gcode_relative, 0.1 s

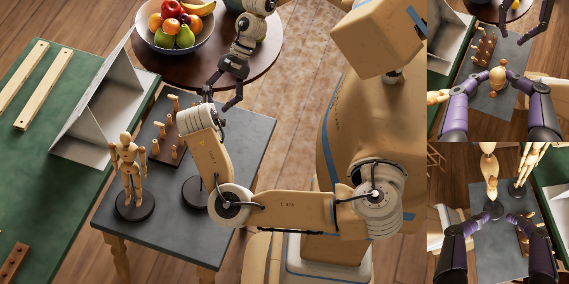R 393 -184 1060, 27 61 -74, 91 -41 -1, 28, tips 0 -23 146, 0 22 146. L 420 -69 1117, 9 -57 -82, -99 -14 -1, 23, tips 0 19 145, 0 -20 146. Base. Camera 292 918 2464, 6 -57 -82, -99 -14 3

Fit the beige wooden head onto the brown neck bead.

T1 G91 G1 X0.0 Y0.0 Z0.0 A0.0 B0.0 C0.0 S28.7
T2 G91 G1 X-0.5 Y0.1 Z-1.9 A0.1 B0.2 C0.0 S8.0
